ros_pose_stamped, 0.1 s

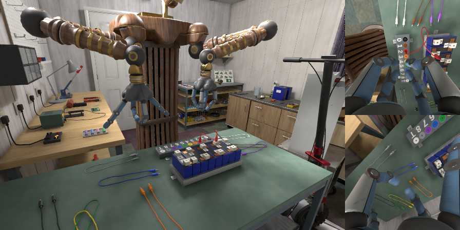R 454 -351 248, -1 0 -100, 100 4 -1, 24, tips 0 -22 163, 144 0 159, 0 22 162, -143 0 160. L 409 59 248, 0 0 -100, 80 60 0, 30, tips 0 25 179, 25 0 179, 0 -25 179, -25 0 179. Base. Camera 1138 -579 529, -81 48 -33, 50 86 1
right_pose: {position: {x: 0.4542, y: -0.3509, z: 0.2477}, orientation: {x: -0.693, y: -0.721, z: 0.001, w: 0.002}}
right_gripper: {position: 0.0244}
right_thumb: {thumb_x: 0.0000, thumb_y: -0.0219, thumb_z: 0.1628}
right_index: {index_x: 0.1443, index_y: 0.0005, index_z: 0.1591}
right_middle: {middle_x: -0.0002, middle_y: 0.0221, middle_z: 0.1623}
right_ring: {ring_x: -0.1433, ring_y: -0.0002, ring_z: 0.1600}
left_pose: {position: {x: 0.4086, y: 0.0592, z: 0.2478}, orientation: {x: 0.445, y: 0.895, z: -0.002, w: 0.001}}
left_gripper: {position: 0.0300}
left_thumb: {thumb_x: 0.0000, thumb_y: 0.0246, thumb_z: 0.1789}
left_index: {index_x: 0.0251, index_y: -0.0003, index_z: 0.1787}
left_middle: {middle_x: 0.0002, middle_y: -0.0249, middle_z: 0.1787}
left_ring: {ring_x: -0.0248, ring_y: 0.0001, ring_z: 0.1788}
base: {forward: 0.0000, left: 0.0000, turn_left: 0.000}

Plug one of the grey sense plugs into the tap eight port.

right_pose: {position: {x: 0.4528, y: -0.3535, z: 0.2473}, orientation: {x: -0.693, y: -0.721, z: -0.001, w: 0.003}}
right_gripper: {position: 0.0239}
right_thumb: {thumb_x: 0.0000, thumb_y: -0.0223, thumb_z: 0.1631}
right_index: {index_x: 0.1472, index_y: 0.0004, index_z: 0.1563}
right_middle: {middle_x: -0.0002, middle_y: 0.0220, middle_z: 0.1623}
right_ring: {ring_x: -0.1472, ring_y: -0.0003, ring_z: 0.1561}
left_pose: {position: {x: 0.4072, y: 0.0566, z: 0.2484}, orientation: {x: 0.445, y: 0.896, z: 0.000, w: 0.000}}
left_thumb: {thumb_x: 0.0000, thumb_y: 0.0245, thumb_z: 0.1788}
left_index: {index_x: 0.0259, index_y: -0.0003, index_z: 0.1790}
left_middle: {middle_x: 0.0001, middle_y: -0.0251, middle_z: 0.1787}
left_ring: {ring_x: -0.0249, ring_y: 0.0000, ring_z: 0.1788}
base: {forward: -0.0065, left: -0.0001, turn_left: -0.090}
